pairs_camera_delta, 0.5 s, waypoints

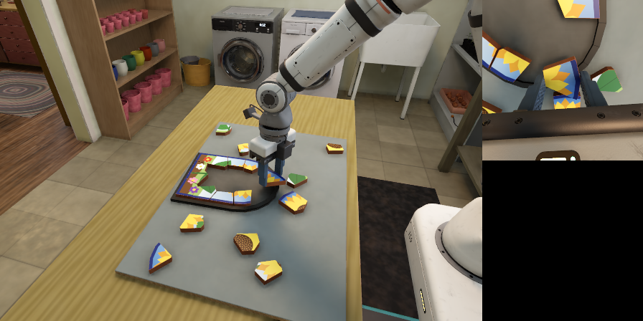R 75 39 745, 1 81 59, 73 -41 55, 48. Camera 539, -1 -80 -60

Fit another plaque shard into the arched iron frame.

position x=-15 y=-24 z=+44 rotation rx=+0.6 ry=+16.4 rz=+12.6 grip=-4
